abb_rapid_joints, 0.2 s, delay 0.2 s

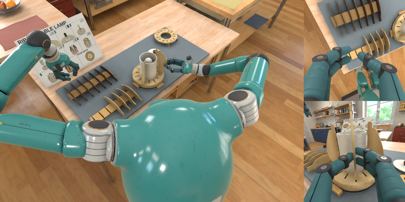R joints 73 65 -102 84 -128 -51 -64, 547 -159 143, 44 90 1, 90 -44 -1, 0, tips 0 -8 145, 12 8 147, -12 8 146. L joints 66 94 -37 113 -76 85 -44, 432 340 295, 22 -16 -96, 10 -98 19, 13, tips 0 15 146, 12 -15 147, -12 -15 147. Torso joints 474. Base. Camera -249 160 953, 56 -17 -81, -25 -97 2
T_ROB_R: MoveAbsJ [72.6,64.8,-102.0,83.6,-128.2,-51.5,-63.7], vmax, fine, tool0;
T_ROB_R: g_MoveTo 0.0;
T_ROB_R: Set_thumb [0.0,-8.3,145.2];
T_ROB_R: Set_index [11.5,7.5,146.9];
T_ROB_R: Set_middle [-11.5,7.7,145.8];
T_ROB_L: MoveAbsJ [66.0,94.2,-37.0,112.8,-76.0,84.8,-43.8], vmax, fine, tool0;
T_ROB_L: g_MoveTo 12.9;
T_ROB_L: Set_thumb [0.0,15.4,145.6];
T_ROB_L: Set_index [11.5,-14.7,146.9];
T_ROB_L: Set_middle [-11.5,-14.5,146.5];
Set_torso [474.4];
Set_base [0.0,0.0,0.0];

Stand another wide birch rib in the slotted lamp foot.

T_ROB_R: MoveAbsJ [71.7,63.8,-101.6,82.3,-128.0,-52.3,-64.4], vmax, fine, tool0;
T_ROB_R: Set_thumb [0.0,4.6,139.0];
T_ROB_R: Set_index [11.5,-2.9,142.2];
T_ROB_R: Set_middle [-11.5,-2.0,141.2];
T_ROB_L: g_MoveTo 12.6;
T_ROB_L: Set_thumb [0.0,15.1,145.6];
T_ROB_L: Set_index [11.5,-14.8,146.8];
T_ROB_L: Set_middle [-11.5,-14.6,146.5];
Set_base [0.1,-0.2,0.0];
